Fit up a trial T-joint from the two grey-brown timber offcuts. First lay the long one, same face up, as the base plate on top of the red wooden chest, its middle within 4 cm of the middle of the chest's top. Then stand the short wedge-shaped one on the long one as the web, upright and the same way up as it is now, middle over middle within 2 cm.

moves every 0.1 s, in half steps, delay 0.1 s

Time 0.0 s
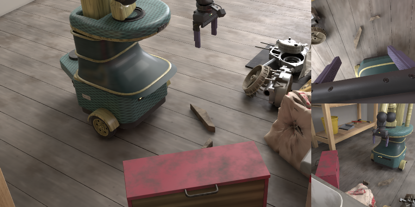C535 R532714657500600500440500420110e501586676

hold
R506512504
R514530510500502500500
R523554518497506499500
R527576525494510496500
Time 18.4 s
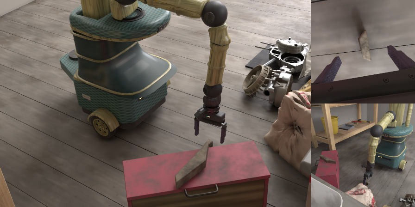C535 R530819627491598485415500553110e538685646

R490548491500502500460
R494540494500500500460
R496528495499500498460
R497516499499500498460
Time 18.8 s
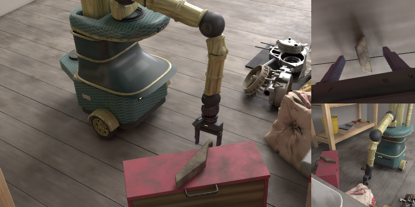C535 R528828625491598485415500553067e535694645

R498506501500500500460
R502498499500500500461
hold
hold
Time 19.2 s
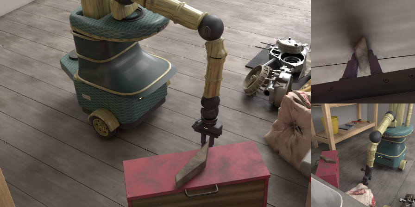C535 R528830625491598485416500554024e535695645

hold
R499476496
R499450492
R498424482
R494408470
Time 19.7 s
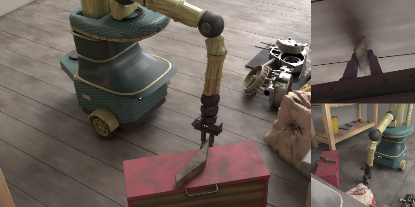C535 R528823624491598485415500553024e535685642

R492398458500502500500
R490400453
R490402446501504502500
R491404442501506502500
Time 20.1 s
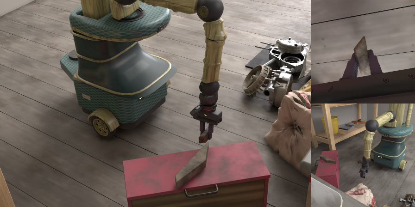C535 R526801615491598485416501554024e532664636

R490408440500506500500
R488408432500506500500
R487414430
R487416429500504500500
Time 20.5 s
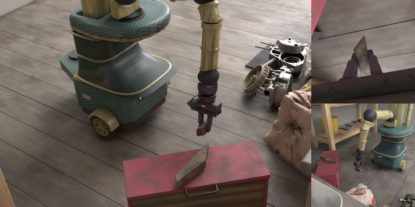C535 R524782601490599486418500558024e527648633

R485418425500506500500
R487420422500506500500
R487424418500506500500
R486426414500506500500
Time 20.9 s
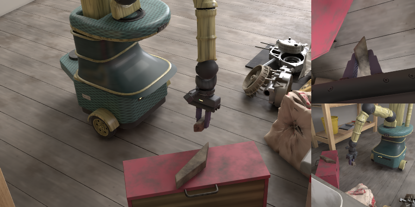C535 R521764585490599486421500561024e520637630

R485432412e467480477
R484436408498504501500e466488474
R483444405498506501500
R481450401500506500500
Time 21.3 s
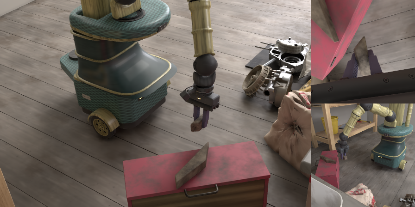C535 R517750566489598487423500564024e513635625

R481460401500504500500
R483470398499504498500
R483486400
R483500406
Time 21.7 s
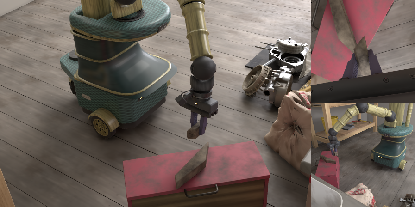C535 R513742544489599488425500567024e505645615

R487520422
R487536437
R493542460
R497536480
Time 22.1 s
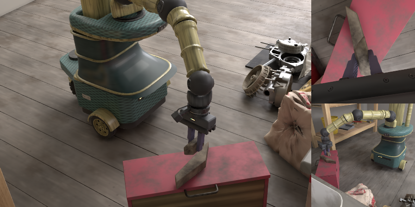C535 R510747529488599488426500567024e497664607

R502520493
R502510499500502500500
hold
hold
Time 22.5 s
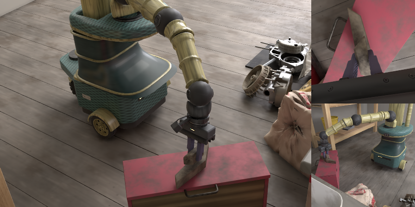C535 R510751527488599487426500567024e496668606

hold
R503500501
R502506499
R500510500
R498512501
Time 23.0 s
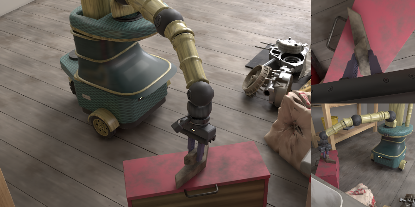C535 R510752527488599487426500567024e496670606

R500510500
R500510500
R496498501
R497498503
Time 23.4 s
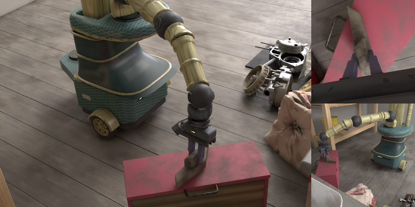C535 R510754527488598487426500567024e496670606

hold
hold
R504498499
hold
